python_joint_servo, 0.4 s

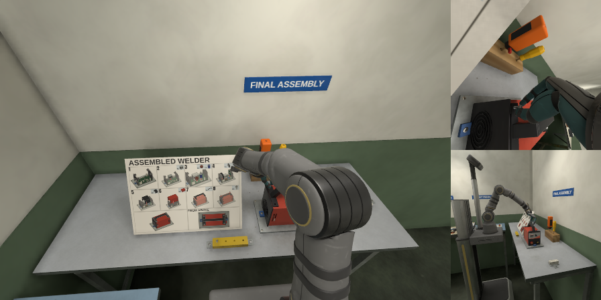R joints 3 18 15 109 -58 60 84, 479 -52 156, -21 -27 -94, 70 -71 5, 1, tips 12 28 104, 13 47 105, 5 37 61. Torso joints 582. Base. Camera 25 153 715, 77 -5 -64, -7 -100 0
arm.servo_j([0.057, 0.322, 0.258, 1.903, -1.020, 1.043, 1.462])
arm.gripper.move(0.001)
arm.move_thumb(0.012, 0.028, 0.104)
arm.move_index(0.013, 0.047, 0.105)
arm.move_middle(0.005, 0.037, 0.061)
torso.move(0.582)
base.move(0.000, 0.000, 0.000)

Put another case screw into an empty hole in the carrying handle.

arm.servo_j([0.055, 0.325, 0.257, 1.906, -1.024, 1.041, 1.468])
arm.gripper.move(0.000)
arm.move_thumb(0.012, 0.030, 0.104)
arm.move_index(0.013, 0.046, 0.105)
